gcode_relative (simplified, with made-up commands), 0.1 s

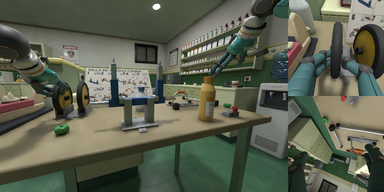R 610 -465 1136, 68 -28 -68, 0 93 -38, 126, tips 0 -75 146, 12 74 147, -12 74 147. L 663 300 1026, 80 15 -58, 18 -98 0, 2, tips 0 10 144, 12 -9 146, -12 -9 146. Base. Head -8 9. Camera 199 -13 1075, 98 -14 -15, -14 -99 0

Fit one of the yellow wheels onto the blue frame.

T2 G91 G1 X0.0 Y0.0 Z3.6 A0.0 B0.0 C0.0 S0.0
